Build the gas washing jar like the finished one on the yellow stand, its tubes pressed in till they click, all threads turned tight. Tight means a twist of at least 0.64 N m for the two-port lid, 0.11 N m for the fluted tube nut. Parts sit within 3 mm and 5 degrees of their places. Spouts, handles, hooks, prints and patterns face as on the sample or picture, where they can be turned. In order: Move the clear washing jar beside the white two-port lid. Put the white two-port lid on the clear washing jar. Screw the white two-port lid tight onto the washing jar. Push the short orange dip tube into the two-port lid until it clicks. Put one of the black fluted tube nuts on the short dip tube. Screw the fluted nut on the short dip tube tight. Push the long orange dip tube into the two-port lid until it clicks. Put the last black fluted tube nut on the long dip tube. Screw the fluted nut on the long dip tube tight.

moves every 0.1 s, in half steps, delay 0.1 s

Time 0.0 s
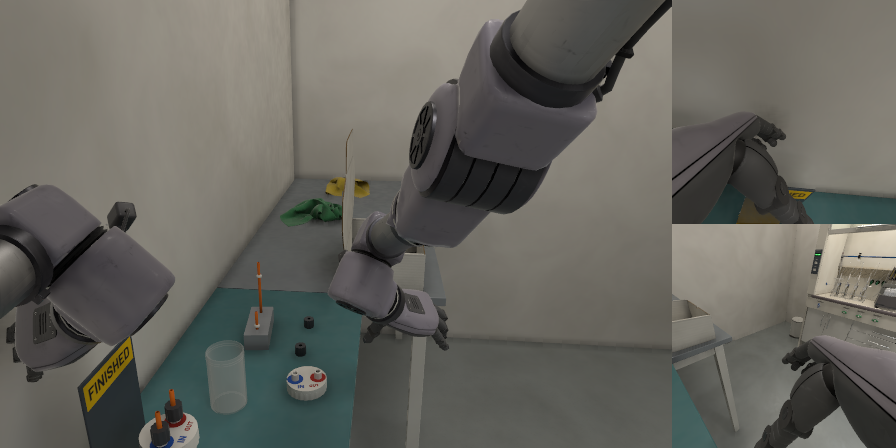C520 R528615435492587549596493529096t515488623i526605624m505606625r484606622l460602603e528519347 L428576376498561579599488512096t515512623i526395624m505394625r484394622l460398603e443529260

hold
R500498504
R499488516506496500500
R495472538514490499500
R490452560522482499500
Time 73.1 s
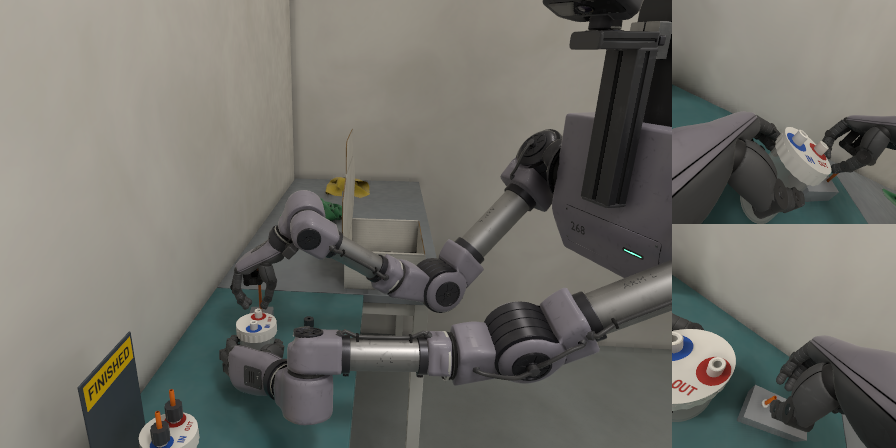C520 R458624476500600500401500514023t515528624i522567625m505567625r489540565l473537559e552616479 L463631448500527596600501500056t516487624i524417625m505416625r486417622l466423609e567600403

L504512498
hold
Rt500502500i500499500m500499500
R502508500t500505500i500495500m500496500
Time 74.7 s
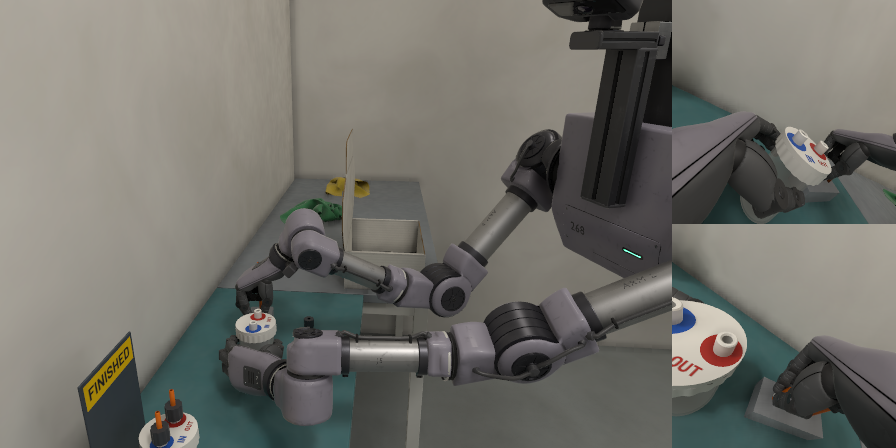C520 R458633476500600500401500515000t515539625i521552626m505555625r489540566l473538559e556619480 L463631448500527596600502500056t516487624i524417625m505416625r486417622l466423609e567600403

Rt501508497i500496498m500499498r500500498l500500499
Rt500508498i500497499m500500499r500500497l500500497
Rm500498499r500500497
R502500500r500500497l500500498
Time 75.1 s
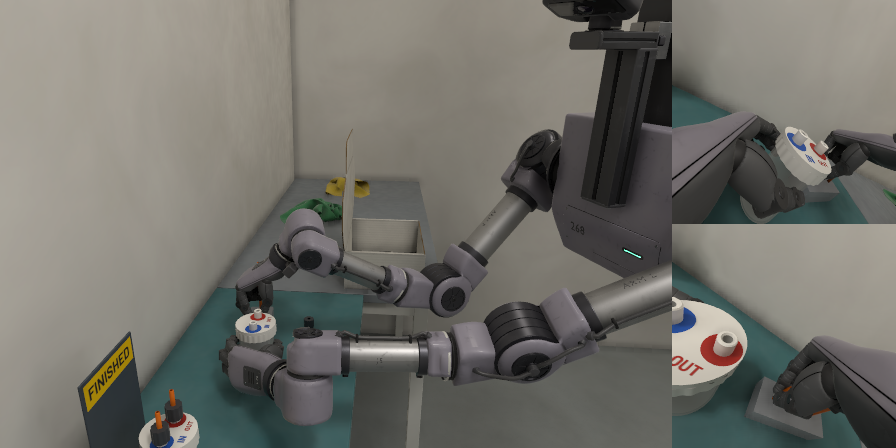C520 R458634476500600500401500515000t515541624i521551625m505555625r489540564l473538557e556619480 L463631448500527596600502500056t516487624i524417625m505416625r486417622l466423609e567600403

Rl500500498
R502494500i500497499m500497498r500501498
R502484500r500501498l500501498
R502464498
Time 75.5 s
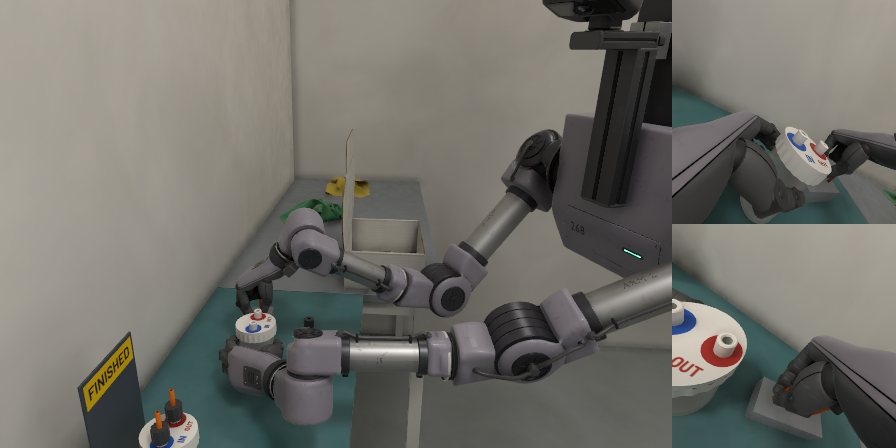C520 R458633476500600500401500515000t515541624i521550625m505555625r489541561l473538555e555619480 L463631448500527596600502500056t516487624i524417625m505416625r486417622l466423609e567600403

R502444498500498500500i500499500m500497499r500501499
R503428484500496500500
R509422466500492500500
R514416443498490500500t500503499i500498499
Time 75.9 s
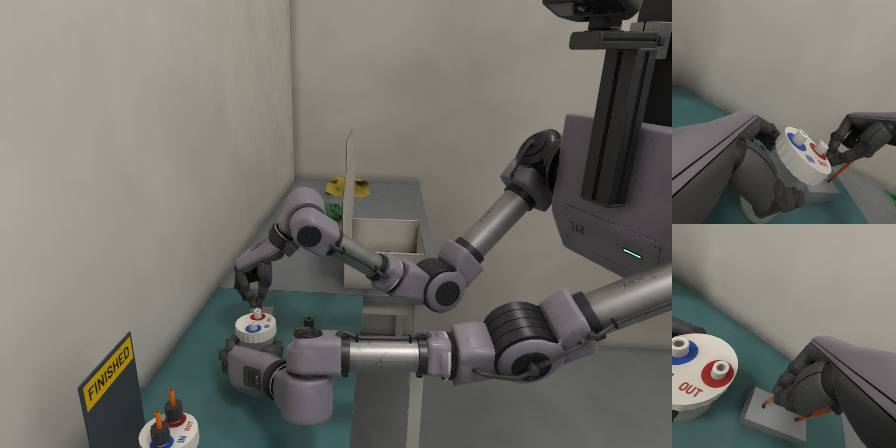C520 R459620474500600500401500513000t515542624i521550626m505555625r488542559l473539554e552615478 L463631448500527596600502500056t516487624i524417625m505416625r486417622l466423609e567600403

R515418433500488500500
R517428431500488498500r500500501
R517436431500488498500t500504498i500498499
R514458443500492500500
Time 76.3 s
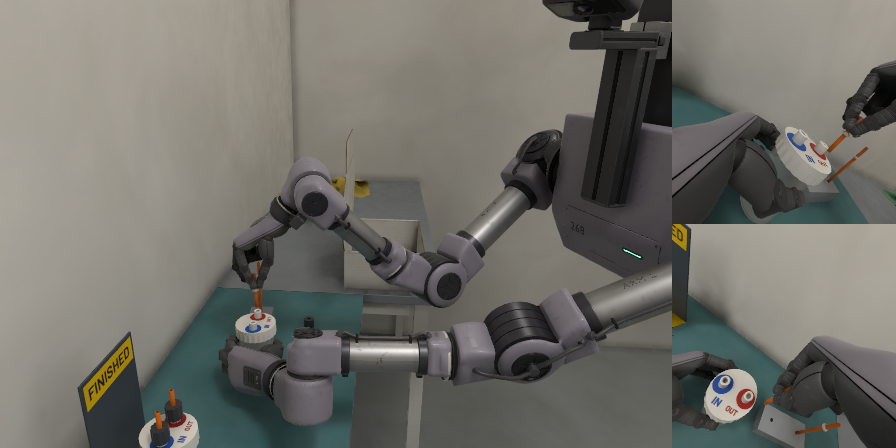C520 R462603460500600500400500505000t515541624i521550625m505555625r488542560l473539554e549607467 L463631448500527596600502500056t516487624i524417625m505416625r486417622l466423609e567600403

R509488464500494500500
R505506484r500500499
hold
hold
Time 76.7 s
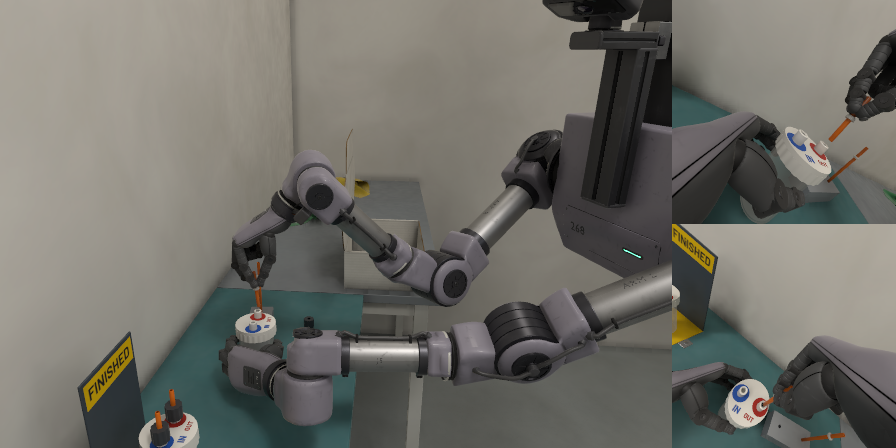C520 R463600453500600500400500501000t515541624i521550625m505555625r488542560l473539554e549603461 L463631448500527596600502500056t516487624i524417625m505416625r486417622l466423609e567600403

hold
hold
R502502500
hold
R504502500
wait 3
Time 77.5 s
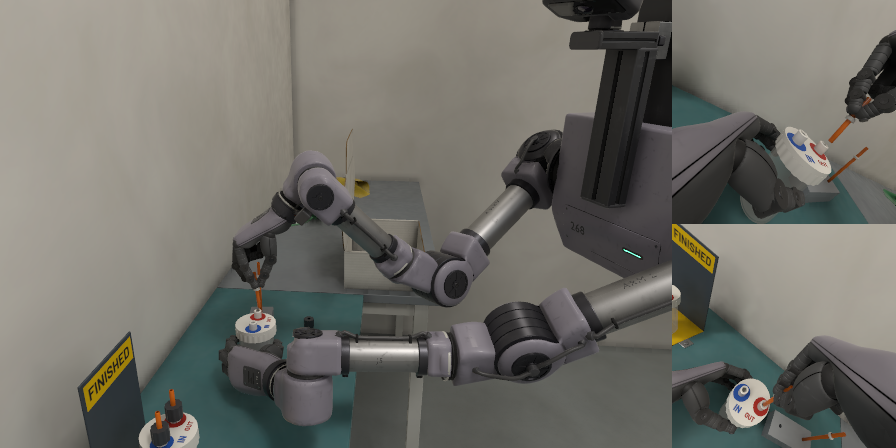C520 R463601453500600500400500501000t515541624i521550625m505555625r488542559l473539554e550603461 L463631448500527596600502500056t516487624i524417625m505416625r486417622l466423609e567600403

R502504500502500504500
R504506500504500508500
R504506500504500510500
R504506500504500510500 Lt505441473m500521496
hold
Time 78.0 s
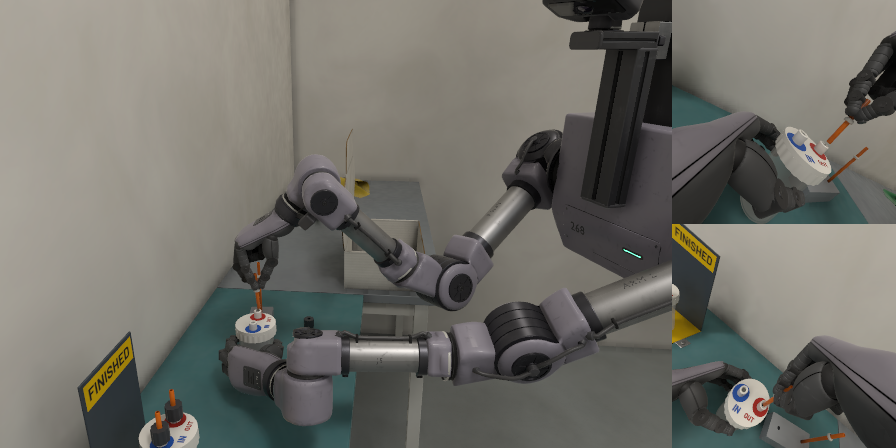C520 R464601453495600502400495501000t515541624i521550625m505555625r488542559l473539554e552605460 L463631448500527596600502500056t516487624i524417625m505415625r486417622l466423609e567600403

hold
hold
hold
R500502500
R500504500
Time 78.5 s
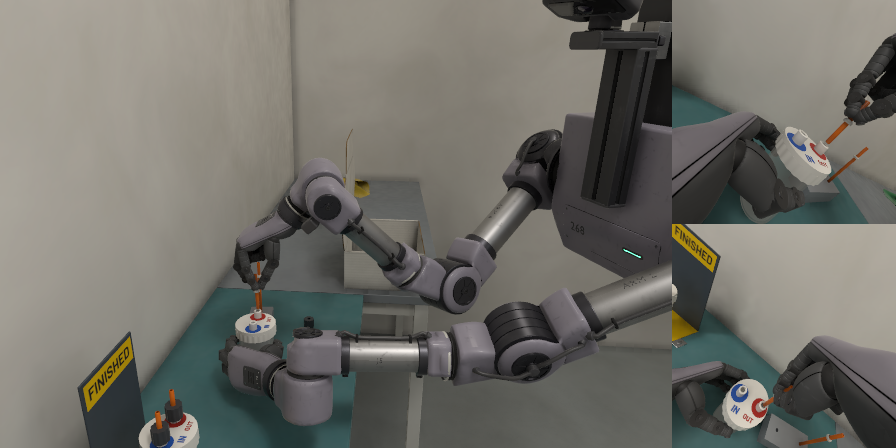C520 R464602453493600503400492501000t515541624i521550625m505555625r488542559l473539554e553606459 L463631448500527596600501500056t516487624i524417625m505415625r486417622l466423609e567600403

R500508500
R502512500t501503499m500496498
R502512500
R502512500
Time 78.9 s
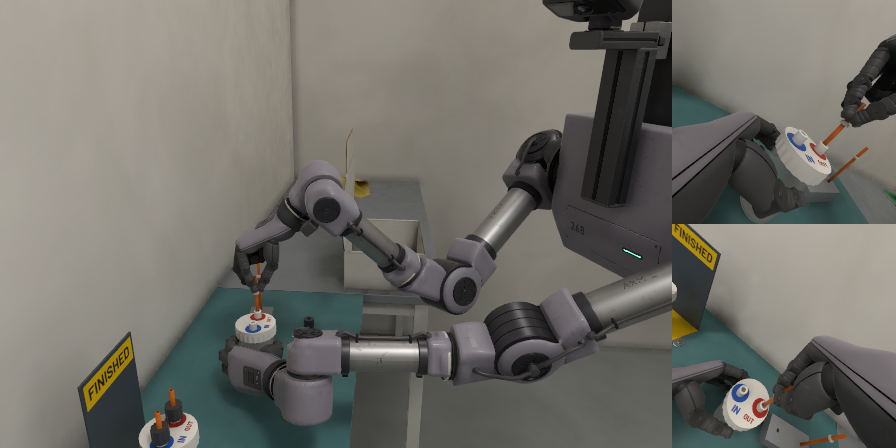C520 R463603453493600503400493501000t515541624i521550625m505555625r488542559l473539554e554606459 L463631448500527596600501500056t516487624i524417625m505415625r486417622l466423609e567600403

R502512500
R502512500
hold
hold
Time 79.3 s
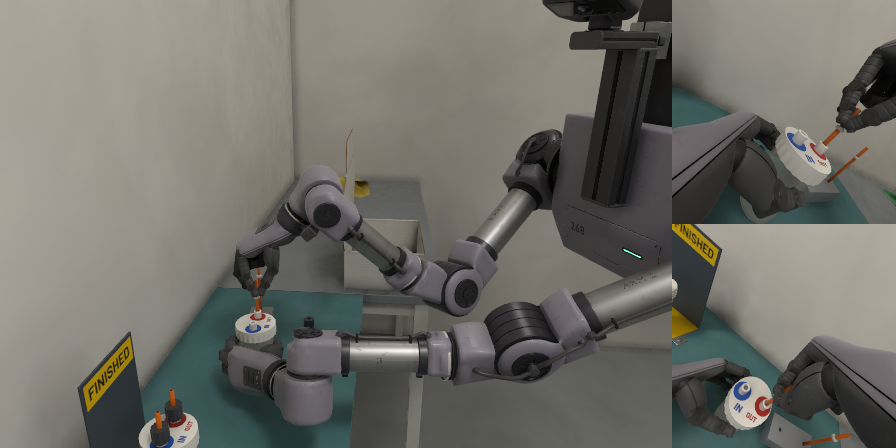C520 R463605453493600503400493501000t515540624i521549625m505554625r488542559l473539554e554608460 L463631448500527596600501500056t516487624i524417625m505415625r486417622l466423609e567600403

hold
R502514500t500505499
R502528500
R502534500
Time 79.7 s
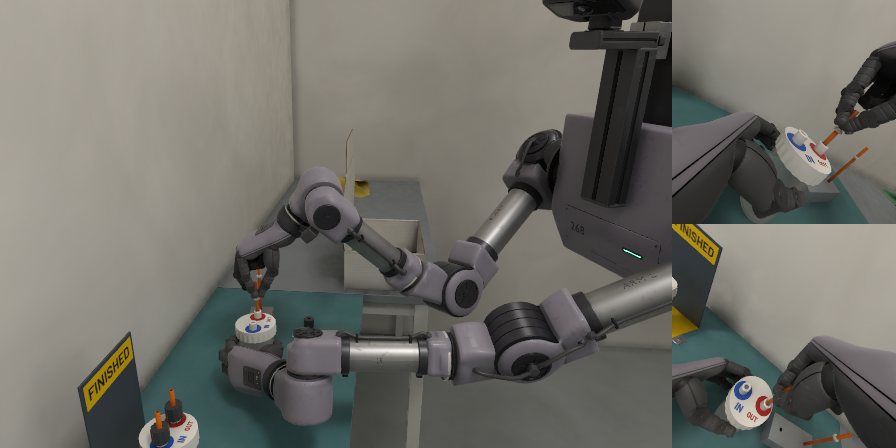C520 R463606453493600503400493501000t515540624i521550625m505554625r488542559l473539554e555608460 L463631448500527596600501500056t516487624i524417625m505415625r486417622l466423609e567600403

R502534500
R504530500
R504524502
R506530500t500506498m500498500
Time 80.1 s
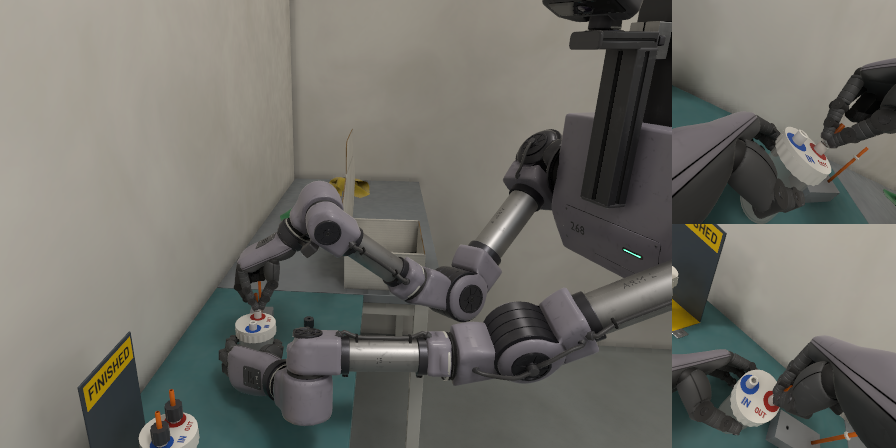C520 R463612453492600503400492501000t515540624i521549625m505553624r488542559l473539554e557611461 L463631448500527596600501500056t516487624i524417625m505415625r486417622l466423609e567600403

R508536502t500507498i500499500
R508542502t500508498i500499500r500500499l500501499
R510548502
R512550502r500500498l500501499
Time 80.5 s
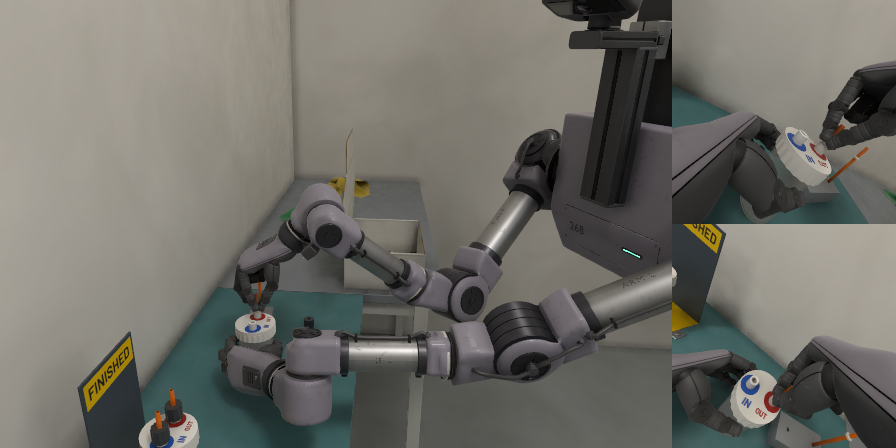C520 R463613453490599503401490501000t515539625i520548625m505552622r488542559l473539554e558612461 L463631448500527596600501500056t516487624i524417625m505416625r486417622l466423609e567600403

R512546500l500500499
R510532500
R510514500
R508502500 Lt504441472
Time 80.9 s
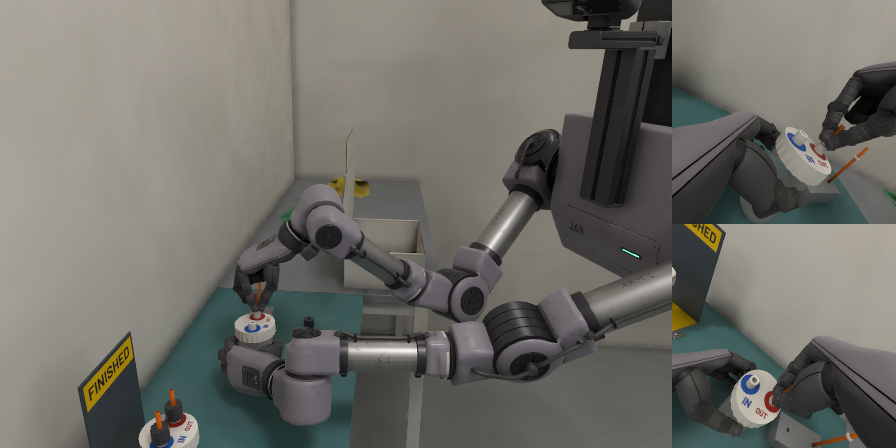C520 R463613453490599503400490501000t516539625i520548625m505552622r488542557l472540552e558612461 L463631448500527596600501500056t516487624i524417625m505416625r486417622l466423609e567600403

R504492500500500498500i500498499r500501500
R504492500i500497499
R502494500t500506498m500497499
Rt501507498m500495498
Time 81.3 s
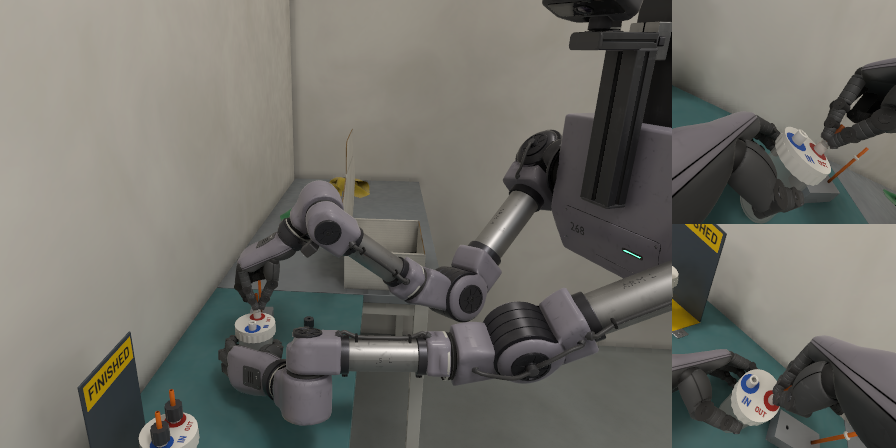C520 R463612453492600503400492501000t515541625i521550625m505554625r488542557l472540552e557611460 L463631448500527596600501500056t515487624i524416625m505415625r486417622l466423609e567600403

hold
Rt500506498m500496498
Rt500502499i500499499m500499499
R502498500500498500500t500500499i500500499m500501500
Rt500499500i500501500m500501500
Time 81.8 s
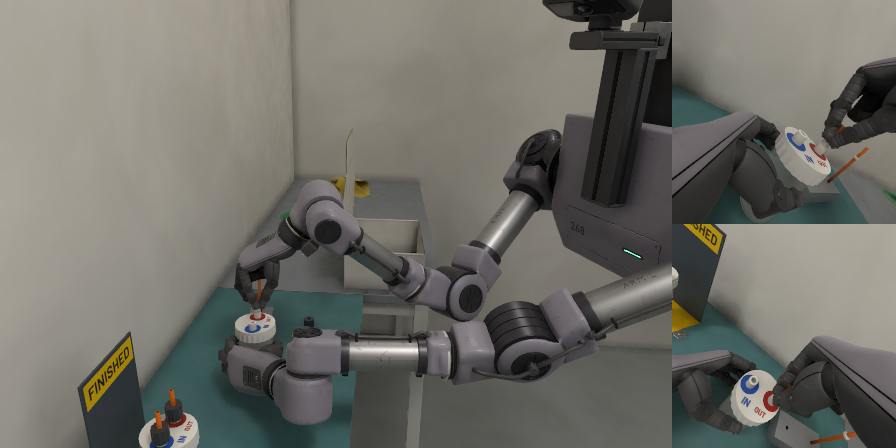C520 R463611453492600503400492501000t515540625i521549625m505554625r488543557l472540552e557611460 L463631448500527596600501500056t515487624i524416625m505415625r486417622l466423609e567600403

R502496500i500502501m500501500
R502488500t500499500m500501500
R504478502500502500500t500498500i500504500m500503500
R508464510498502504500t500494499i501509499m500507499r500499502l500499502
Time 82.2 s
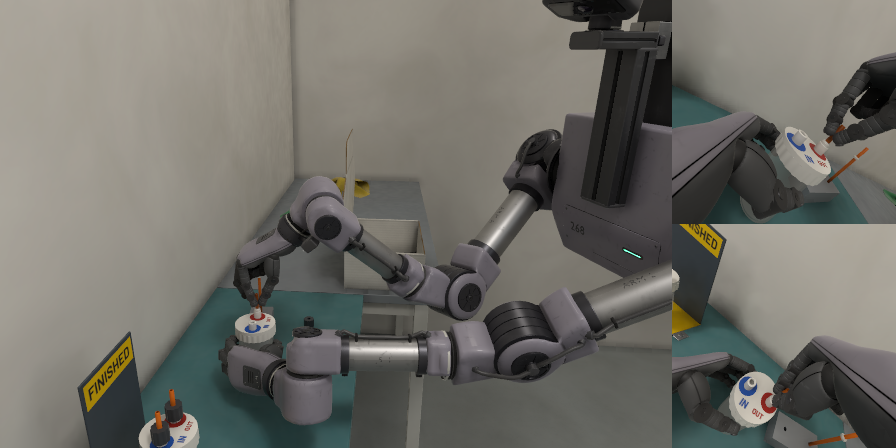C520 R463609453492600503400492500001t515538625i521552626m505556625r488543557l472540552e556610460 L463631448500527596600501500056t515487624i524416625m505415625r486417622l466423609e567600403

R515460519496504508500t500492500i501515499m500510500r500499505l500499504
R528494545495506518500t500490500i502518498m500511500r500499505l500499505
R543534566491510528500t500489500i501513500m500511500r500499505l500499504
R551562578489510530500t500489500i501509501m500511500r500499504l500499503
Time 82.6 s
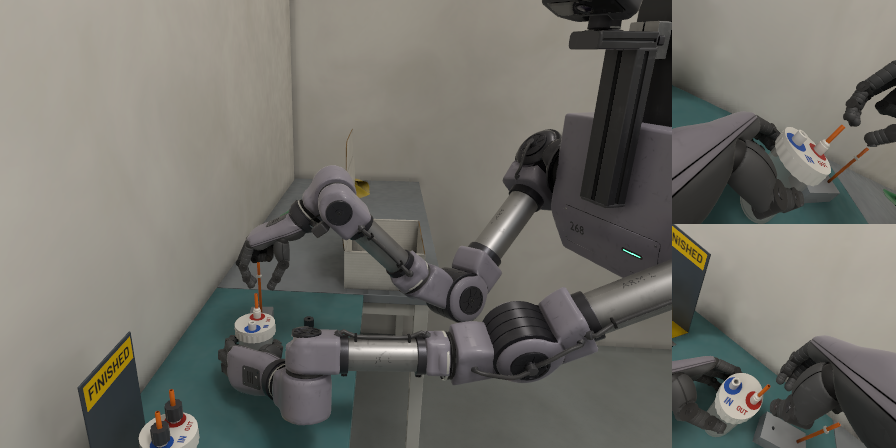C520 R466605460482598500402482505024t515529625i522569624m505568625r489541562l473538557e558612461 L463631448500527596600501500056t515487624i524417625m505415625r486417622l466423609e567600403

R551566578489512528500t500490500i500506501m500509500r500499503
R545566574494510510500m500505500l500500501
R541566570500510488500m500501500
R535564569501510474500m500499500
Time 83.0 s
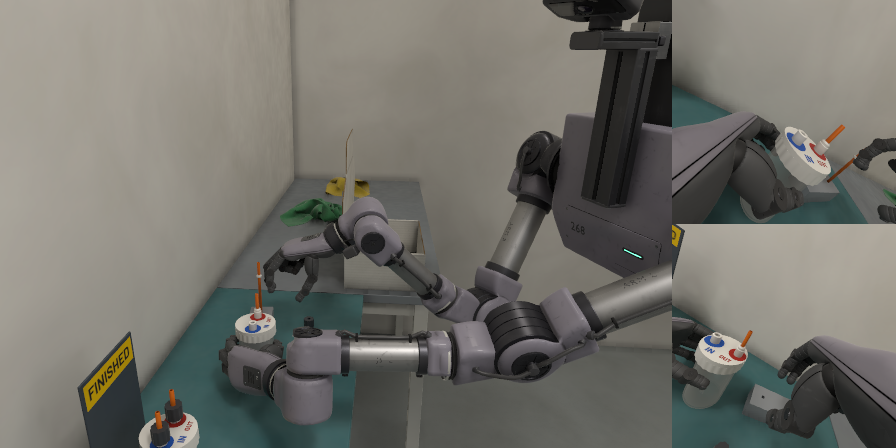C520 R476618476469595496406470513044t515518625i523576625m505578625r489540566l473538559e576629473 L463631448500527596600501500056t515487624i524416625m505415625r486416622l466423609e567600403

R533564567503510468500
R530562561503508466500
R526558551503508468500
R517546533501506476500 Lt506442473r500510499
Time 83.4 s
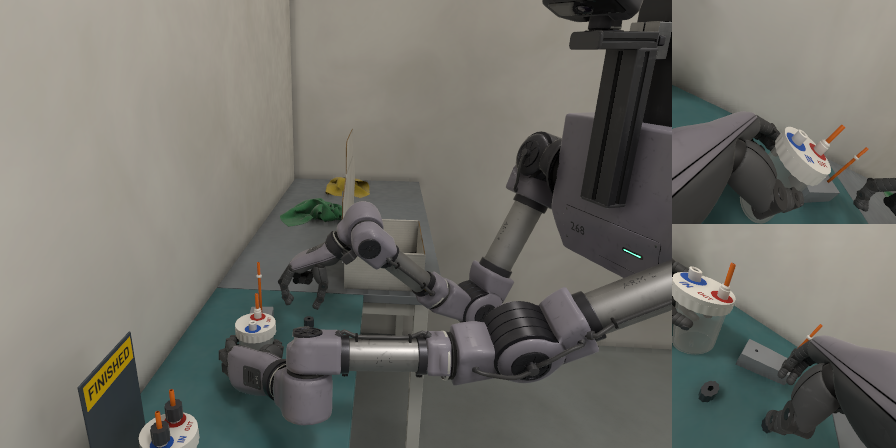C520 R482631489490600499402491519044t515517624i523577625m505577625r489540566l473538559e576633489 L463631448500527596600501500056t515487624i524416625m505415625r486417622l466423609e567600403

R511532518501504486500
R506516506502500494500
hold
hold
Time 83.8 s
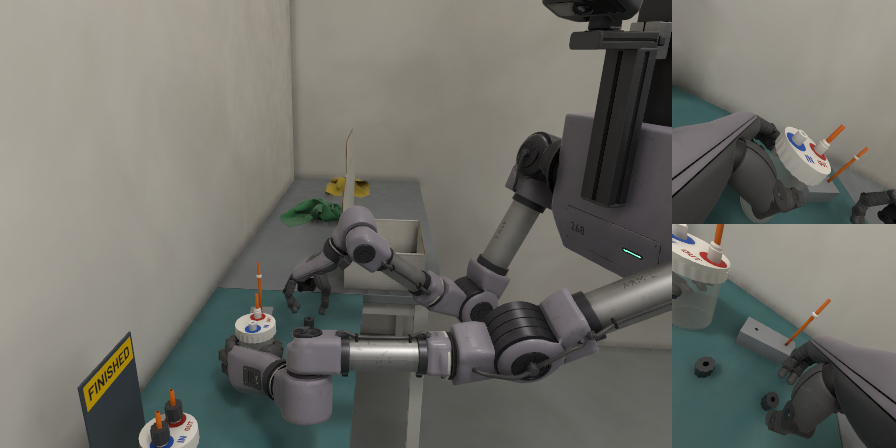C520 R485637493499600500402499521044t515517624i523577625m505577625r489540566l473538559e576634494 L463631448500527596600501500056t515487624i524416625m505415625r486417622l466423609e567600403

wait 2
R502510500t500502500i500499500m500499500
R502518500t500505500i500496500m500495500
R502526500t500505500
R502528498498502498500t500505500i500496500m500495500
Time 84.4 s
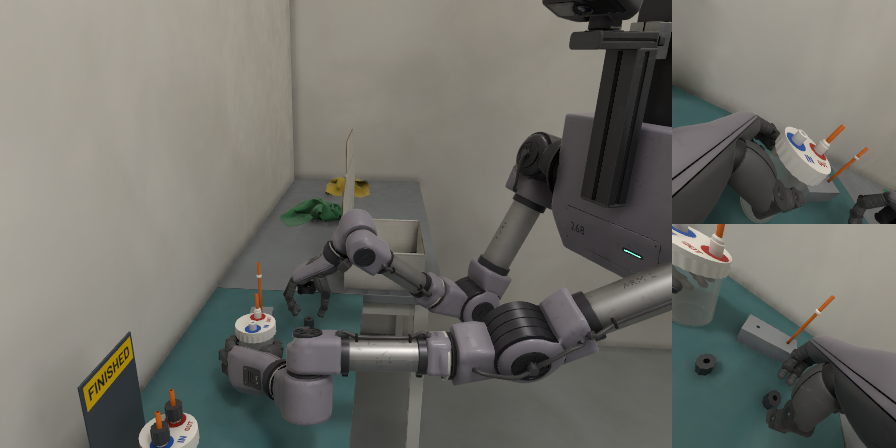C520 R485639493499600500402499521039t515520625i523574625m505574625r489540566l473538559e577634494 L463631448500527596600501500056t515487624i524416625m505415625r486417622l466423609e567600403

R502528498t500504500i500496500m500495500
R502524500t500504500i500496500m500496500
Rt500504500i500496500m500495500
Rt500505500i500496500m500495500
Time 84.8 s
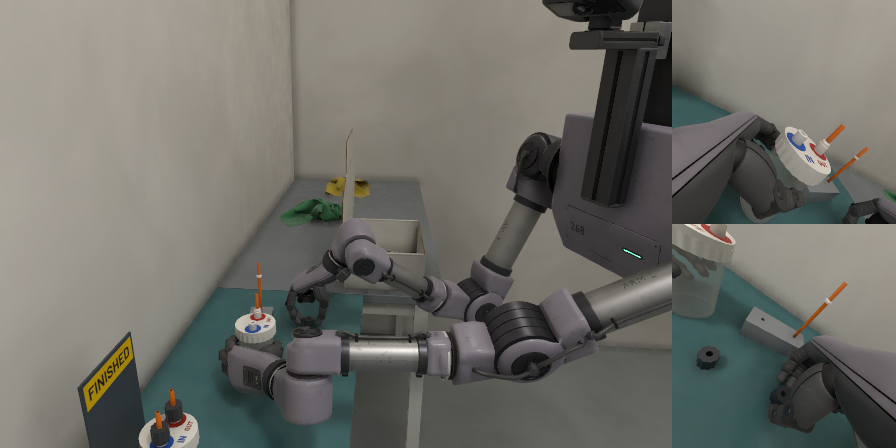C520 R484644493500600499402500522028t515525625i522569625m505568625r489540566l473538559e579635495 L463631448500527596600501500056t515487624i524416625m505415625r486417622l466423609e567600403

Rt500505500i500496500m500495500
Rt500505500i500496500m500495500
R502502500t500505500i500496500m500495500
Rt500500499i500496501m500501500
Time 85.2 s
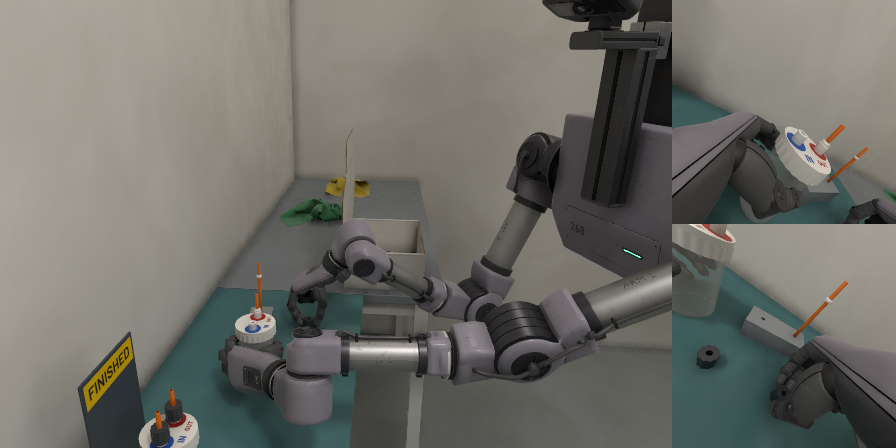C520 R484644493500600499402500522019t515530625i522565625m505563626r489540566l473538559e579635495 L463631448500527596600501500056t515487624i524416625m505415625r486417622l466423609e567600403

Rt500499499i500496500
Ri500495500m500501499
Rt500504499i500498499m500498499
Rt501510498i500498499m500495499r500500499l500500499
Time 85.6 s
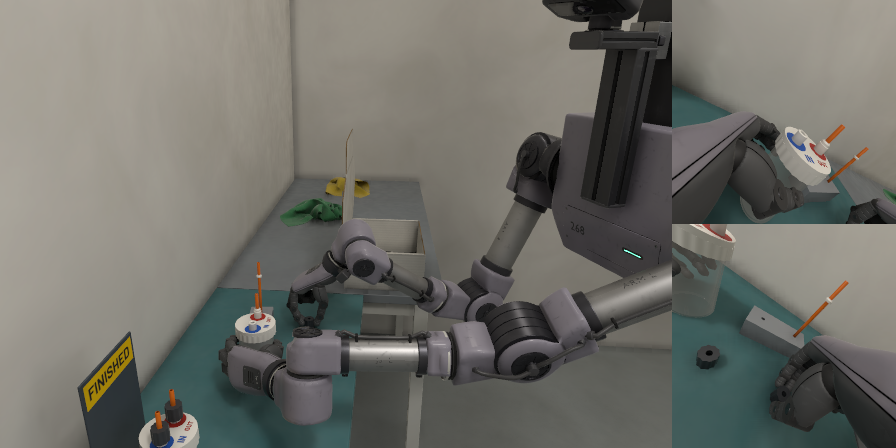C520 R484644493500600499402500522019t515528624i522560626m505563625r489540566l473538559e579635495 L463631448500527596600501500056t515487624i524416625m505415625r486417622l466423609e567600403

Rm500496499r500500497l500500497
Ri500497499
Rt501508498i500495498m500496498r500500497l500500498
Rt501509497m500495498r500500497l500500498
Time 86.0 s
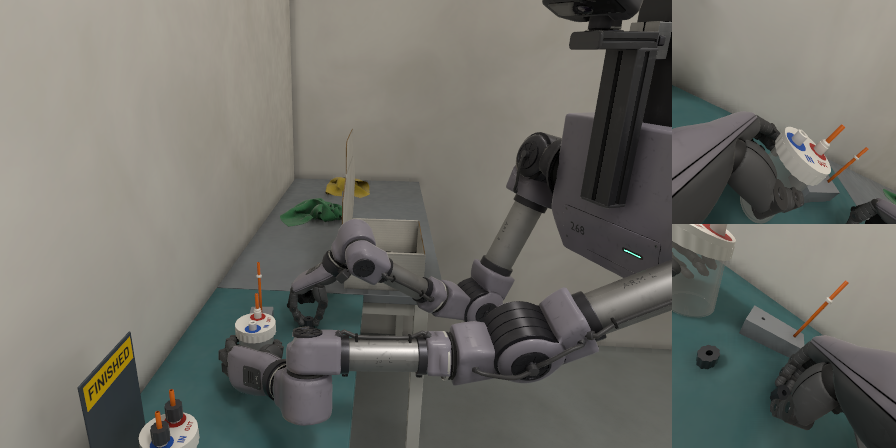C520 R484644493500600499402500522016t515531624i522561625m505562625r489540563l473538557e579635495 L463631448500527596600501500056t515487624i524416625m505415625r486417622l466423609e567600403

Rt501510498l500500498 Lt507441473r500510499
Ri500495499r500500497l500500498
Rl500501498
R502498500r500501497l500501498
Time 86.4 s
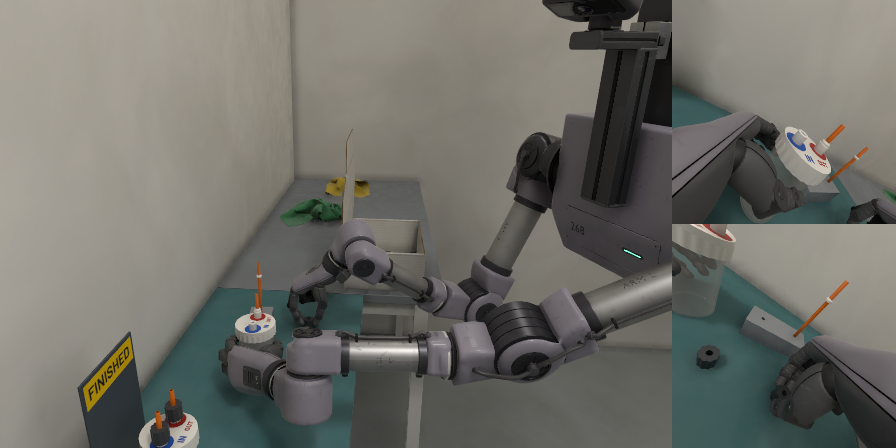C520 R484644493500600499402500522015t515531624i522561625m505562625r489540559l473538554e579635495 L463631448500527596600501500056t515487624i524416625m505415625r486417622l466423609e567600403

R502490500500496500500
R502480498500492502500r500501498l500501498
R498468490502484506500
R493458478502476508500
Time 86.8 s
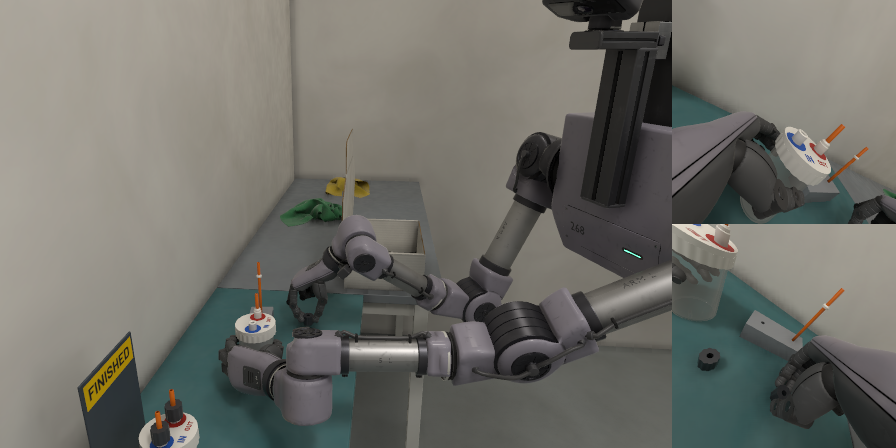C520 R484641493499600500402499518015t515531624i522561625m505562625r488541557l472539552e578635495 L463631448500527596600501500056t516487624i524416625m505415625r486417622l466423609e567600403

R487452468500468508500r500502499l500501499
R483448463500464510500
R480450459500464510500
R480452457500464510500
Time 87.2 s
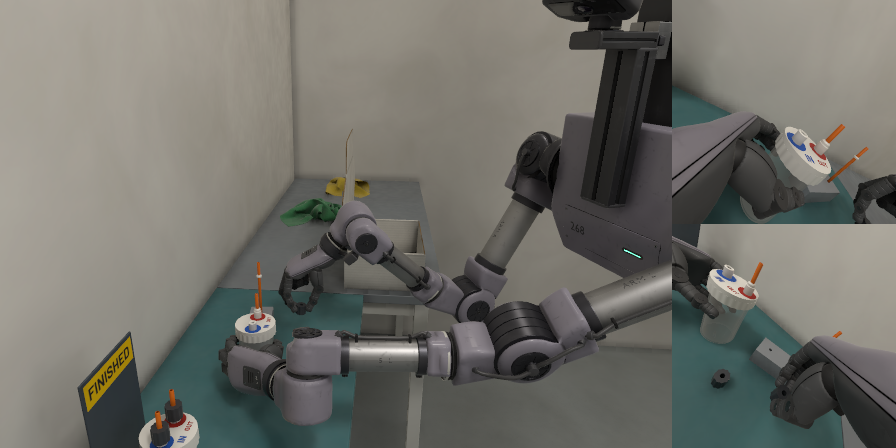C520 R480631486492600500400492494015t515531624i522561625m505562625r488543556l472540551e574633494 L463631448500527596600501500056t516487624i524416625m505415625r486417622l466423609e567600403

R480454457500464510500
R480456457500464510500
R478456457500464508500
R478456457502464506500
